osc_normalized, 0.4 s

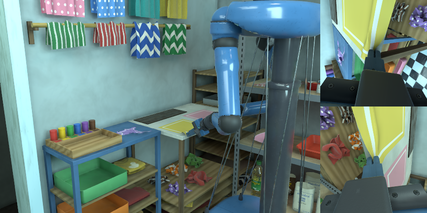R 360 -106 736, 82 0 -57, 57 0 82, 2. L 359 112 736, 82 0 -57, -57 0 -82, 2. Base. Camera -672 1447 1323, 67 -71 -24, -73 -68 -1

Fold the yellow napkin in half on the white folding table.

[0.005, -0.001, 0.013, 0.000, 0.000, 0.000, 0.95, 0.004, 0.005, 0.013, 0.000, 0.000, 0.000, 0.97, 0.000, 0.000, 0.000]
